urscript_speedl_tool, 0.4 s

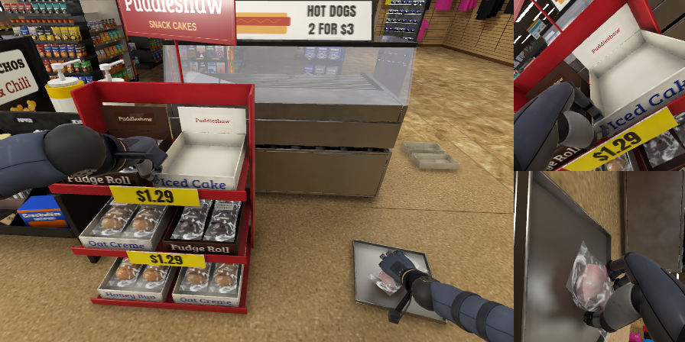R 445 727 495, 53 76 37, -52 -6 85, 48, tips 14 15 125, 21 78 127, 4 78 126, -13 74 123, -28 74 110. L -224 327 467, 2 95 31, -7 31 -95, 0, tips 15 -39 124, 16 -54 125, 6 -44 67, -10 -41 59, -22 -40 53. Camera 752, 0 56 83, 100 0 0

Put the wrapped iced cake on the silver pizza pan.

speedl(in_tool([0.000, 0.000, 0.000, 0.00, 0.00, 0.00]), a=5) # right
rq_move(20) # right
set_thumb([0.002, -0.026, -0.003]) # right
set_index([0.000, 0.027, -0.003]) # right
set_middle([0.000, 0.026, -0.002]) # right
set_ring([0.000, 0.037, -0.004]) # right
set_little([0.003, 0.034, -0.011]) # right
speedl(in_tool([0.000, 0.000, 0.000, 0.00, 0.00, 0.00]), a=5) # left
rq_move(255) # left
set_thumb([0.000, 0.000, 0.000]) # left
set_index([0.000, 0.000, 0.000]) # left
set_middle([0.000, 0.000, 0.000]) # left
set_ring([0.000, 0.000, 0.000]) # left
set_little([0.000, 0.000, 0.000]) # left
